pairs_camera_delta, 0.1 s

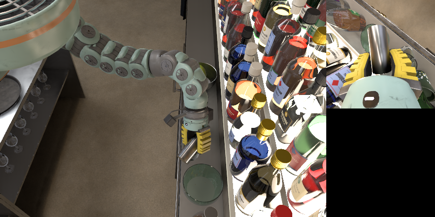R 98 109 812, 5 92 39, -59 -28 76, 36. Camera 2117, 1 -61 -79

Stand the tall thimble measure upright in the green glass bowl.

position x=+8 y=+9 z=-8 rotation rx=+5.5 ry=+8.2 rz=-1.7 grip=-9
